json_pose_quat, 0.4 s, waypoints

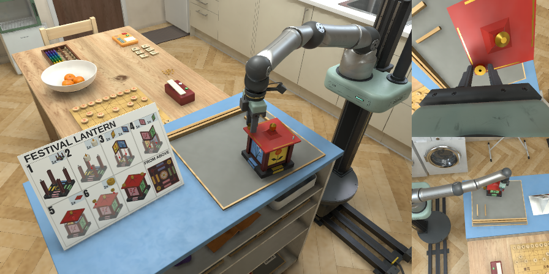R 755 74 159, 0 0 -100, 39 92 0, 34. Base. Camera 1401 706 858, -44 -62 -65, -82 58 1
{"arm": {"position": [0.755, 0.074, 0.159], "rotation": [0.002, -0.199, -0.980, 0.000], "gripper": 0.034}, "base": [0.000, 0.000, 0.000]}

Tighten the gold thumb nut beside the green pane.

{"arm": {"position": [0.755, 0.073, 0.158], "rotation": [0.002, -0.112, -0.994, 0.000], "gripper": 0.000}}
